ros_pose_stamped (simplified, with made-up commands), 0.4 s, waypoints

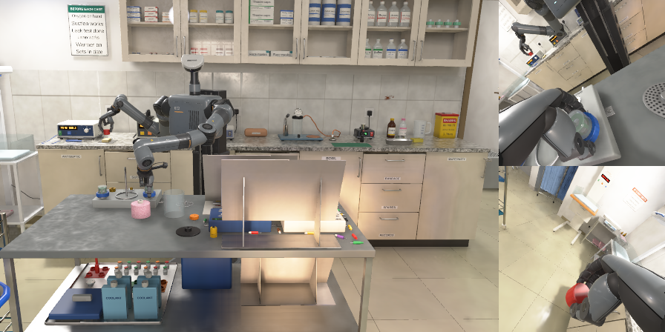R 87 -678 222, 0 0 -100, 45 -90 0, 32, tips 17 21 123, 26 70 125, 6 69 125, -14 43 57. L 604 118 64, 0 -1 -100, 73 68 0, 49, tips 16 -15 124, 27 -81 125, 6 -80 125, -13 -42 57. Base. Camera 2040 1394 656, -86 -45 -24, -46 89 2
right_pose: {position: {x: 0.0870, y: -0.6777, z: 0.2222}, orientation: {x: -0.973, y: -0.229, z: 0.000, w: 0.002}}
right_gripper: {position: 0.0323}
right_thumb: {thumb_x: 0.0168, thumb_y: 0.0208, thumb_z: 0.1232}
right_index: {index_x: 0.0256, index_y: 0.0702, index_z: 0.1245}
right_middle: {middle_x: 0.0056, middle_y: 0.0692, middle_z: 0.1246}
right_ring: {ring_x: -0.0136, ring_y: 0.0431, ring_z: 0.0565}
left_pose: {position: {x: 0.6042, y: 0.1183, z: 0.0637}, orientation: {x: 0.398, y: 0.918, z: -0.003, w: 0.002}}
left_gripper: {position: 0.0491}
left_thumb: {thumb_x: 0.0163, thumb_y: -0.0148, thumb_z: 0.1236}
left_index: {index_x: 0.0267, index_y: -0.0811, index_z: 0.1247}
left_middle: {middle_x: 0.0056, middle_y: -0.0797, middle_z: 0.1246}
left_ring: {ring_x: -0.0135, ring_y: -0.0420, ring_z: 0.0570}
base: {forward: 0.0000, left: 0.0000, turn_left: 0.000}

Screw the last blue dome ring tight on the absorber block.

right_pose: {position: {x: 0.0870, y: -0.6773, z: 0.2227}, orientation: {x: -0.973, y: -0.229, z: -0.001, w: 0.002}}
right_gripper: {position: 0.0177}
right_thumb: {thumb_x: 0.0174, thumb_y: 0.0348, thumb_z: 0.1202}
right_index: {index_x: 0.0256, index_y: 0.0639, index_z: 0.1230}
right_middle: {middle_x: 0.0056, middle_y: 0.0614, middle_z: 0.1219}
right_ring: {ring_x: -0.0134, ring_y: 0.0425, ring_z: 0.0560}
left_pose: {position: {x: 0.6037, y: 0.1195, z: 0.0645}, orientation: {x: 0.503, y: 0.864, z: 0.001, w: 0.001}}
left_gripper: {position: 0.0344}
left_thumb: {thumb_x: 0.0181, thumb_y: -0.0296, thumb_z: 0.1218}
left_index: {index_x: 0.0257, index_y: -0.0722, index_z: 0.1239}
left_middle: {middle_x: 0.0056, middle_y: -0.0704, middle_z: 0.1227}
left_ring: {ring_x: -0.0132, ring_y: -0.0412, ring_z: 0.0574}
